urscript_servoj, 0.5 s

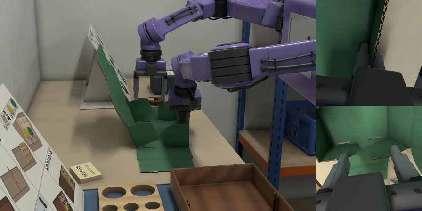R joints 104 51 66 100 -58 -89 -22, 522 -240 89, 3 0 -100, 100 8 3, 77. L joints 83 3 79 86 -74 -74 17, 421 -143 18, 1 -26 -97, -100 -5 0, 7. Torso joints 737. Base. Camera 545 1137 484, -4 -95 -30, -100 4 0
servoj([1.8216, 0.8936, 1.1596, 1.7410, -1.0087, -1.5608, -0.3848]) # right
rq_move(46) # right
servoj([1.4473, 0.0505, 1.3769, 1.4924, -1.2949, -1.2993, 0.2994]) # left
rq_move(235) # left
set_torso([0.737])
set_base([0.000, 0.000, 0.0000])

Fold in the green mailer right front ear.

servoj([1.8234, 0.9182, 1.1378, 1.7822, -1.0031, -1.5603, -0.3728]) # right
rq_move(48) # right
servoj([1.4402, 0.0460, 1.3717, 1.4757, -1.3029, -1.2925, 0.3031]) # left
rq_move(255) # left
set_base([0.000, 0.000, 0.0001])
